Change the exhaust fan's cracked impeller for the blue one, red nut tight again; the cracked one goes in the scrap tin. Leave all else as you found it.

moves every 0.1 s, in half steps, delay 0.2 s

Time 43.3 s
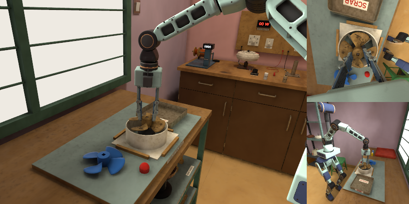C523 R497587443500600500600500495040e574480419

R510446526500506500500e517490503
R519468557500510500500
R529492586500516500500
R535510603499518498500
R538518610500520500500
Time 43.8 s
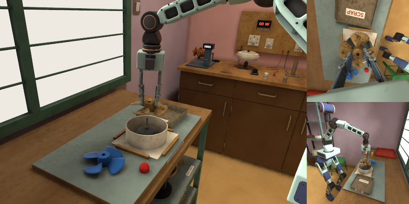C523 R500575452500600500599500490040e578479421

R537522609500520500500
R535520608503518501500
R535522603502518499500
R532526593502518499500
R523536569503512501500
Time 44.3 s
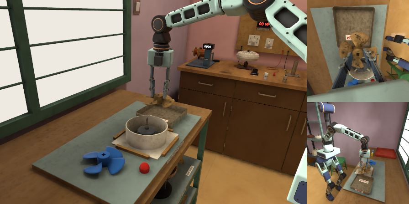C523 R510580482500600500596500471040e579492432

R515542544503508501500
R506536522
R501524506
R500512500
hold
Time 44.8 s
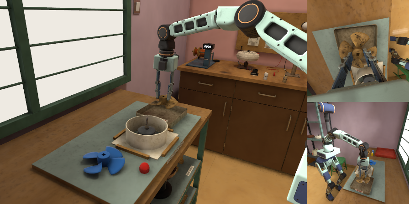C523 R515589496500600500593500463040e578501437

hold
hold
R500510500
R500524500
R500544500
R500552500
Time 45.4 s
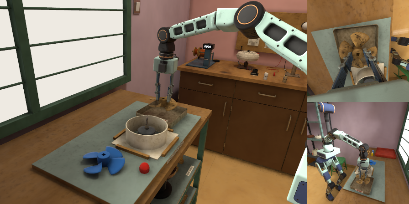C523 R515592495500600500593500463040e577502437

R499548498
R499536498
R500522500
R500516500
hold
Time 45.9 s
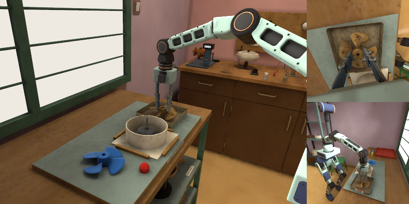C523 R515603495500600500593500463040e577507439

hold
hold
R500500500500500500515
hold
hold
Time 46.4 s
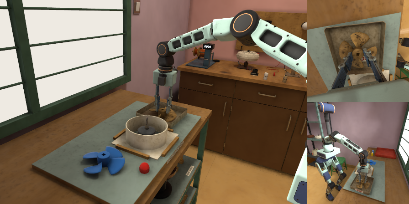C523 R515605495500600500593500463042e576507439

hold
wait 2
R500492500
R500478500
R497456495
R493434486
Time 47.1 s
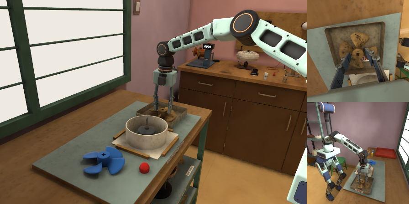C523 R515604495500600500593500463055e577506439

R479426466500496500500
R463438438500494500500
R452456415499492498500
R447468406499490498500
R443476401498490501500e484468468
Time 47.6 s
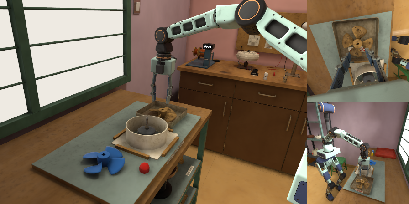C523 R509588485500600501594501466055e576494432

R443480401498490501500e482474469
R445482400500490500500e476478465
R442486399500490500500
R441492397497490499500
R444498398497490499500
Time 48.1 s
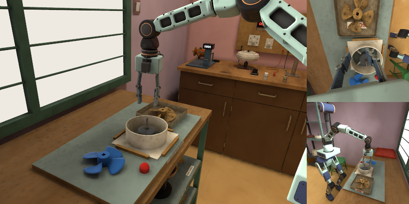C523 R493582458500600501597500475055e570486422

R445504400500490500500
R443510401500490500500
R442516399498490501500
R442520399498490501500
R445522402500492500500
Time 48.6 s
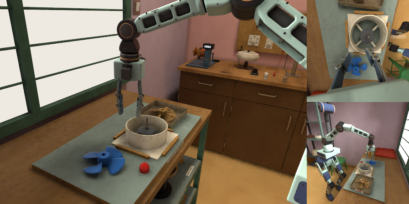C523 R478582430500600500599500485055e559488411

R449526409500492500500
R456532424501492502500
R469538446499494503500
R483538470
R492530488
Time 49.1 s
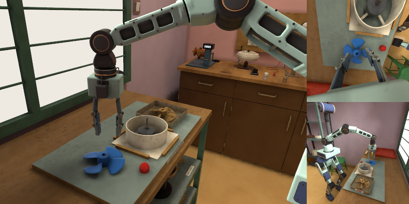C523 R464590406500600500600500493055e547495402

R498518496
hold
R501500502
hold
hold
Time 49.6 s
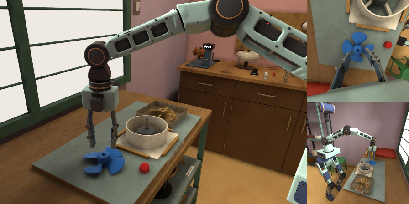C523 R463595403500600500600500493055e546497401

R500512500
R500528500
R500540500500498500500
R500542500
R502534499
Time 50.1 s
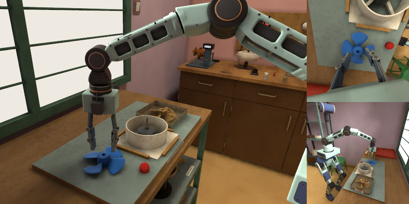C523 R463600403500600500600500494055e545499402

R500522500
hold
hold
R500500500500500500477
hold
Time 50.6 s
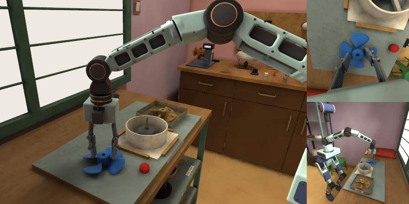C523 R463606404500600500600500494055e544502402

hold
hold
hold
hold
hold
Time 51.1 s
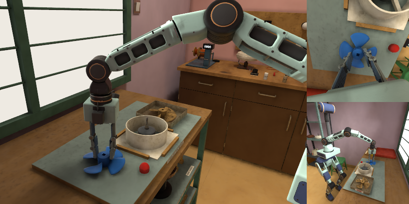C523 R463606404500600500600500494040e544502402

hold
R500482500
R500462500
R502428499
R504402503
R516394519
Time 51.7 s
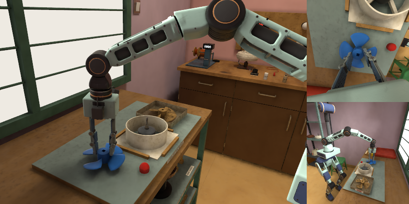C523 R463597403499600500600501494040e546497402

R533406540
R553434563
R571462581
R579484593e563464547
R579492593e562472545
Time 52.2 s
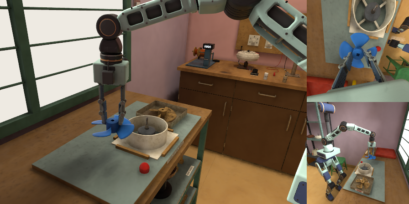C523 R474576416499600500600501494040e559483406

R577494589
R572496583
R559506571
R543516552
R526522530
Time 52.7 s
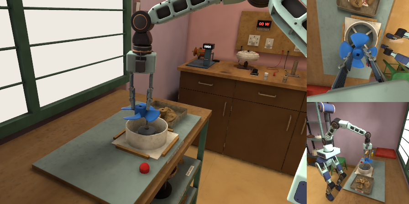C523 R494575440499600499600501494040e574477416

R511522513
hold
R499504498
hold
hold
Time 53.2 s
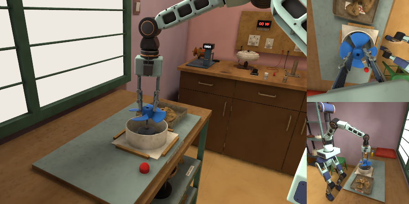C523 R497580444500600500600500494040e575478418

hold
R500502500
R500504500500498500500
R500508500
R500510500
R500510500
R500510500
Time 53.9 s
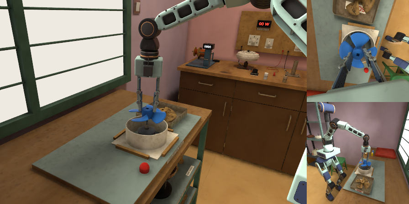C523 R497581444500600500600500495040e575479419

R500512500
R500512500
R500510500
R500510500
R500510500
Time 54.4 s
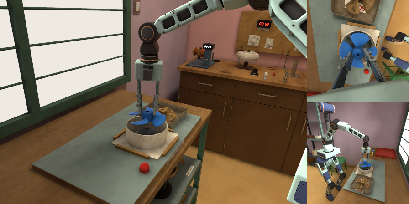C523 R497584444500600500600500495040e574480419

R500510500
R500510500
R500510500
R500510500
R500510500
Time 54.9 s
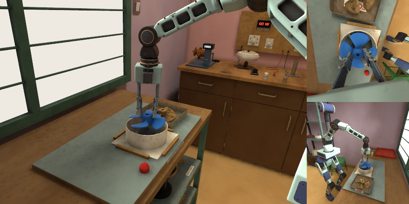C523 R497587444500600500600500495040e573481420

R500512500
R500512500
R500510500
R500510500
R500510500
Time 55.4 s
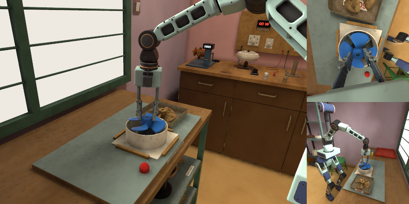C523 R497590444500600500600500495040e573482420

R500510500
R500506500
R500506500
R500500500
hold
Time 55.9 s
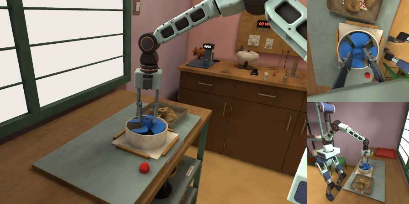C523 R497592444500600500600500495040e572483421

hold
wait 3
R500500500500500500513
hold
hold
hold
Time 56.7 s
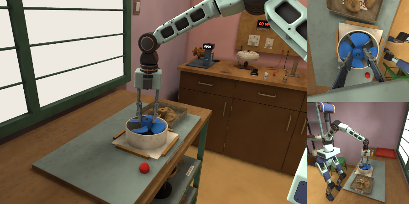C523 R497592444500600500600500495045e572483421

hold
R502488499
R501472497
R500456487500498500500
R499450471500494500500
